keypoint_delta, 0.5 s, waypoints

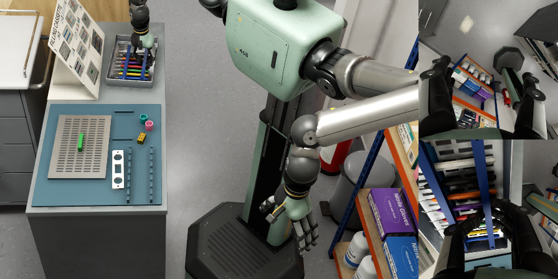R -171 1443 1775, 7 100 0, 100 -7 -6, 8, tips 0 -14 144, 23 11 146, 0 12 147, -23 13 146. L 263 1136 780, 0 100 0, -68 0 74, 126, tips 0 76 145, 23 -74 147, 0 -74 147, -23 -74 147. Base. Camera 1487, 5 73 68, 100 -6 0

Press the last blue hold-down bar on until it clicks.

R501513500507499499491500500t500522489i500487494m500486494r500488495 L501500499500500501500501501 B500500500
